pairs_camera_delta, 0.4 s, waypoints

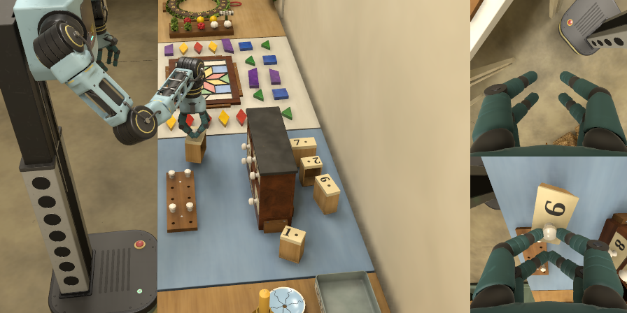R -132 -78 1777, 2 86 51, 100 -5 6, 14, tips 19 -13 129, 19 17 130, -19 5 127, -19 -6 127. L -494 -355 2117, 8 81 59, -62 50 -60, 30, tips 19 23 131, 19 -23 131, -19 -23 131, -19 23 131. Base. Camera 1215, 0 -77 -64

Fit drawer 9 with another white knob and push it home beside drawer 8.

R: position x=-1 y=-2 z=-14 rotation rx=+0.1 ry=+6.1 rz=-6.6 grip=-14 thumb thumb_x=+0 thumb_y=+19 thumb_z=-9 index index_x=+0 index_y=-31 index_z=-16 middle middle_x=+0 middle_y=-19 middle_z=-12 ring ring_x=+0 ring_y=+19 ring_z=-12 | L: position x=+0 y=+0 z=+0 grip=+1 thumb thumb_x=+0 thumb_y=+0 thumb_z=+0 index index_x=+0 index_y=+0 index_z=+0 middle middle_x=+0 middle_y=+0 middle_z=+0 ring ring_x=+0 ring_y=+0 ring_z=+0
